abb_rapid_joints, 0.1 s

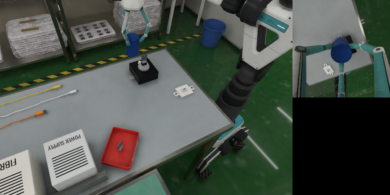R joints 112 67 -83 118 105 -106 -154, 510 -338 226, 1 -1 -100, -89 -46 -1, 50, tips 0 -30 198, 26 16 199, -29 17 199. Torso joints 269. Base. Camera 900 269 729, -40 -49 -78, -81 58 5
MoveAbsJ [112.4,67.0,-82.9,117.6,105.3,-106.5,-154.3], vmax, fine, tool0;
g_MoveTo 50.3;
Set_thumb [0.0,-30.2,198.2];
Set_index [26.4,16.2,199.1];
Set_middle [-28.6,17.4,199.3];
Set_torso [268.8];
Set_base [0.0,0.0,0.0];

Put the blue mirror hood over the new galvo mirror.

MoveAbsJ [113.6,71.0,-81.4,125.9,109.4,-106.8,-160.2], vmax, fine, tool0;
g_MoveTo 35.6;
Set_thumb [0.0,5.4,186.4];
Set_index [-20.3,-11.1,177.1];
Set_middle [19.3,-11.7,177.4];
Set_base [-0.1,-0.1,0.0];
